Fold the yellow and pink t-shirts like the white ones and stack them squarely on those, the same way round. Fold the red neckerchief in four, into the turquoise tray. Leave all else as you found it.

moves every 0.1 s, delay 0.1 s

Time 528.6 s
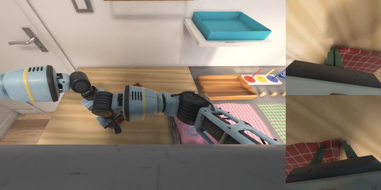C555 R466634299499600506430504429056e543579293 L448631317521597492570491571002e378546282 E500555

R503502504501501499494
R504502504
R504502504501500499495
R504502504501500499500
R504502504501500499495
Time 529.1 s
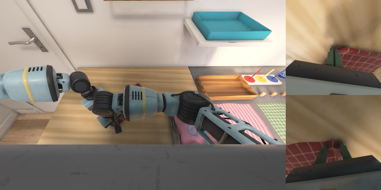C555 R466634300500600507430505429039e543579294 L448631317521597492570491571002e378546282 E500555

R504502504
R504502504501500499495
R504502504
R504502503502501498495
R504502504
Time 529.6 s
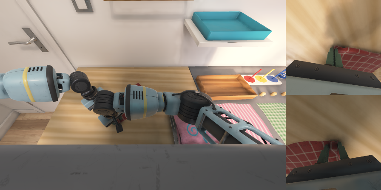C555 R467634301500600508430505429029e544579294 L448631317521597492570491571002e378546282 E500555

R503503504501500499494
R504503504
R504503504501500499500
hold
hold
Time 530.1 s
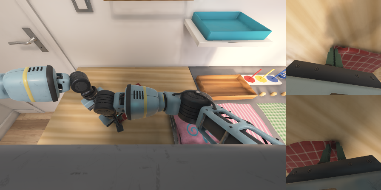C555 R468634302501600509430507429019e544579294 L448631317521597492570491571002e379546282 E500555

R504503504501500499495
R505503505501500498490e501496503
hold
R503503502501500499497
R503503503
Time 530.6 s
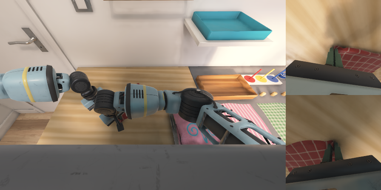C555 R469634303503599510430509429004e544577295 L448631317521597492570491571002e378546281 E500555

R504503503
hold
R503503503500501499500
hold
hold
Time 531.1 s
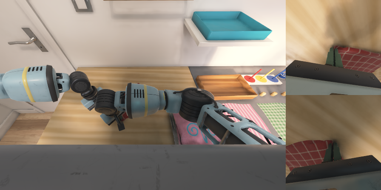C555 R470634304503599510429510430004e545577295 L448631317521597492570491571002e378546281 E500555

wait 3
R501500500 L500499500
R501496499 L500496501
R501489499500500501500 L501491502
R501483500499499502500 L502487502e502491502
R503482502499499502500 L504484504500500501500
R504484503500500502495 L505483505500500502500
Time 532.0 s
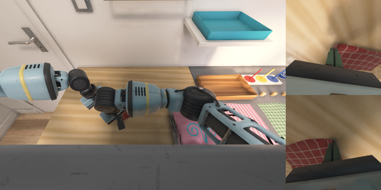C555 R470628304502599510430508429003e547575296 L449627318521597492570491571002e379542282 E500555

R504489503 L504486505
R502493503 L503491503500500501500
R501497501 L501496502
hold
R500500500 L500500500
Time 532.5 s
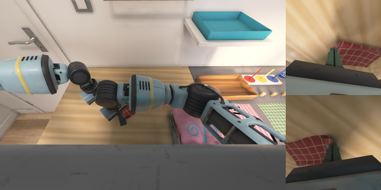C555 R472624305500599510430507429003e548574297 L451621319519598492570493571002e380541283 E500555

hold
R500500500
L500500500
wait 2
R501499501 L501497501
R503496502499500501500 L503494503500500501500
R505492505499500502500 L505488506
R508490507 L508484508499500501500
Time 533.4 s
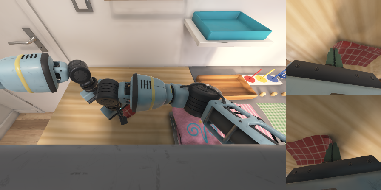C555 R473622306499600509429506429003e550573298 L452618321518598492570493571002e381539284 E500555

R510488509499500502500 L512482511499500502500
R512488511 L514482514500500502500
R514488513500500502500 L517483516e519489514
R514488513500500502500 L518485518500500501500
R514491514499500502500 L519488519500500502500
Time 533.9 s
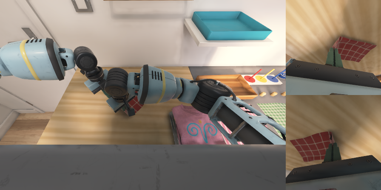C555 R479616312495600509429503429003e558571300 L460609328515598491570495571002e390534290 E500555

R515494515499500502500 L519492519
R515495515 L519494520500500501500
R515496515499500502500 L520496521500501501500
R516498516499500502500 L520498521500500502500
R516500515e517496501 L521500520
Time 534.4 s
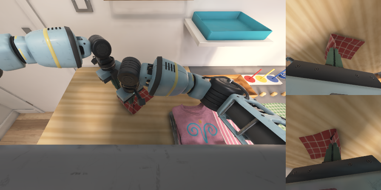C555 R488613320492599507429499429003e566569300 L471606339513599490570498571002e404535298 E500555

R516502515500500502500e516496500 L520502520501500501500
R515504515500500502500 L519505521501500501500
R515506514499499502500 L520507520500500502500
R515508514499499502500 L519510519
R515509514499500502500 L518512520501500502500
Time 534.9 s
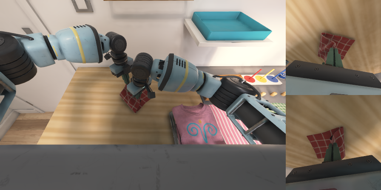C555 R495615328489599506430496429003e573569300 L481609348510599490570500571002e416538303 E500555

R513511512499500502500 L516516519
R512514511499500502500 L515518517501500502500
R511516510499500502500 L513520515e532513503
R510518507499500502500 L511522513501500502500e531514501
R508519505499500502500 L509524512501500502500e530517499
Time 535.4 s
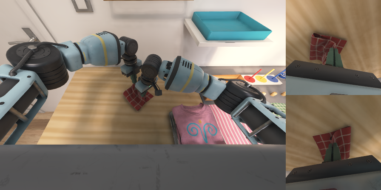C555 R502623335484599505430492429003e579573297 L490619357508599490571502571002e437547305 E500555

R505519503499499502500 L505525509501500502500
R503517501 L502522506
R502512499499499501500 L500516504
R501508498 L499510503501499501500
R500504498 L498505504
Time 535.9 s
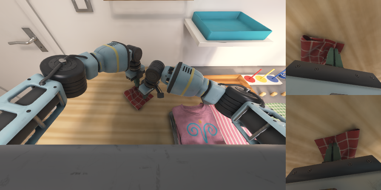C555 R504631337482598504430490429003e580576296 L493629359506599489571503571002e446554304 E500555

L497502503501500501500
hold
hold
hold
R500500497500500500510 L498501503501499501510
R501500498500500500512 L499501503
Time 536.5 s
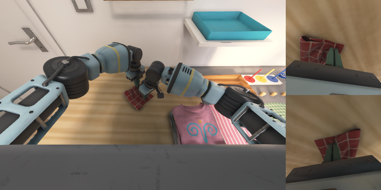C555 R504631337482598504430490429004e580576295 L493629359506599489571504570002e447554304 E500555

R502499502 L502500502501500500500
R503498504500500500517 L503499502502500499511
R504498505 L503499503503500498500
R505499506501500499516 L503499504503500497505
R506499507 L504499504503500496500
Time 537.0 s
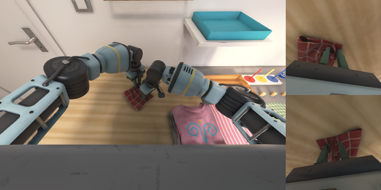C555 R506630338482598504430490429038e581576296 L493629361507599493570500571028e446554304 E500555

R508498508502500498503 L506498505504500496500
R509493509503500497500 L507496507505499495500
R509489509503500497500 L508493508506499495500
R506487506503500497500 L505490506505500496500
R502485502503501497500 L501487502503500496500
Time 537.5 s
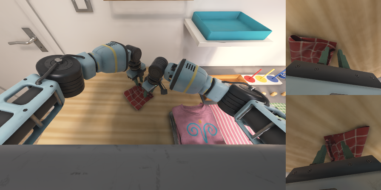C555 R510627342486599508430496429048e583573296 L497627364515599501569488571028e442552305 E500555

R500483498502501497500 L498484499502500497500
R499482496502500498500 L497482499502500498500e485485502
R499483494502500498500e502490503 L497482498e487484501
R499485493e502490503 L495482497
R499489494501500499500 L495486498500500499500
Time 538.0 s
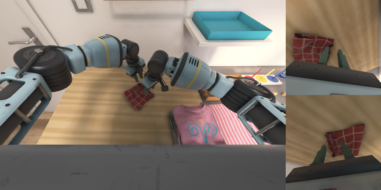C555 R510618341491599513429503429048e583568298 L496618364519598505569483570028e434545305 E500555

R499493496 L496492499
R500497498 L499497499500500500500
R500498499
hold
hold
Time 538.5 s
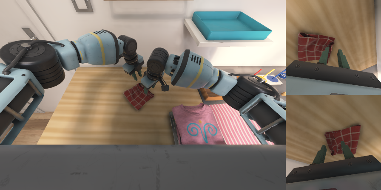C555 R510615339491599514429503429048e584567298 L495614363520598505569483570028e432544305 E500555

R499501499500500499497 L498500498500500500497
R498502498 L497501494500500501494
R496503496499500497487 L495502490499500502500
R495504494499500496478 L494504486499500503495
R494506494499500496500 L492507484499500503500
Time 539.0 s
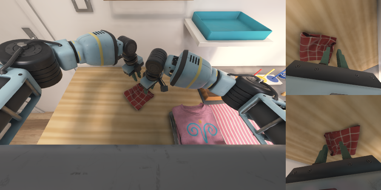C555 R509616338494599513429505429027e581567299 L493615360518598504569485571018e428543305 E500555

R494509493499500497493 L492509483498500503497
R495511493499500497500 L492510485498500503500
R495512494499500498500 L493511487498500503500
R496512496498500499500 L495512490498500503500
R497514496 L496513493498500503500e503502500
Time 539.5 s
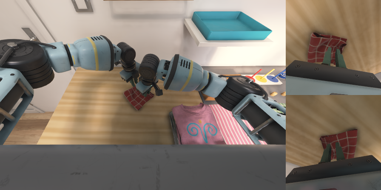C555 R506621334499599511430507429016e577569299 L489620352512599502570490571015e425543305 E500555

R497516497498500500500 L497516495498500503500e506505501
R498519498498500501497 L498519497498500502500e507509501
R500518500498500502500 L500518500497501502500
R503512504498500503500 L503512504498500502500
R509508509 L509507508
